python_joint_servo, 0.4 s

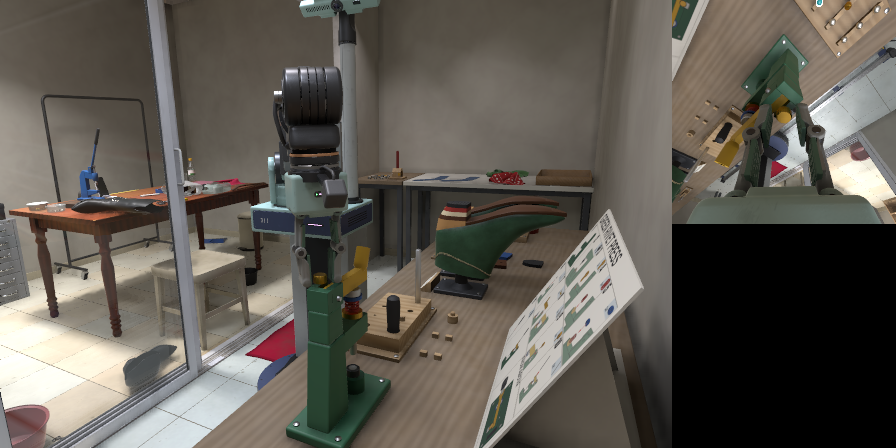R joints -35 100 267 267 0 -100 169, 854 559 230, -1 0 -100, 71 -70 -1, 28. Torso joints 597. Base. Camera 1337 843 420, -86 -46 -22, -46 89 -3
arm.servo_j([-0.606, 1.743, 0.267, 0.267, 0.007, -1.747, 2.954])
arm.gripper.move(0.028)
torso.move(0.597)
base.move(0.000, 0.000, 0.000)

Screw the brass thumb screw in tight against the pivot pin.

arm.servo_j([-0.606, 1.743, 0.268, 0.268, 0.003, -1.750, 2.186])
